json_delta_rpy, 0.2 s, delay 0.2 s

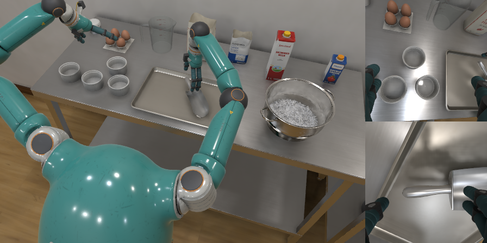R 629 -61 972, -1 10 -99, -82 -57 -5, 108, tips 0 -63 146, 12 61 147, -12 61 147. L 545 293 1145, 53 -20 -83, 0 -97 24, 126, tips 0 75 145, 12 -74 147, -12 -74 147. Camera -303 -300 1866, 60 17 -78, 30 -95 2

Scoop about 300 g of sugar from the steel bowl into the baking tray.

{"right": {"position": {"x": 0.2, "y": 0.8, "z": -10.3}, "rotation": {"roll": 0.2, "pitch": 0.2, "yaw": 0.2}, "grip": 0.86}}
